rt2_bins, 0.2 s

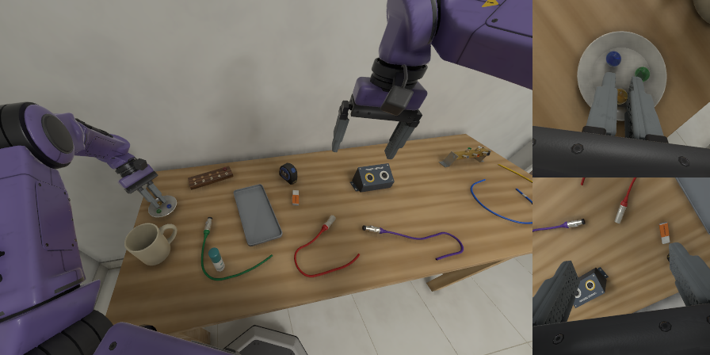R 477 -107 314, 0 0 -100, 0 100 0, 94. L 439 455 24, -23 -52 -82, -92 39 0, 14. Base. Camera 129 17 552, 68 15 -72, 21 -98 0

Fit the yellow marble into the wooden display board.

0 128 128 128 128 128 128 0 130 126 140 130 128 128 229 128 128 128
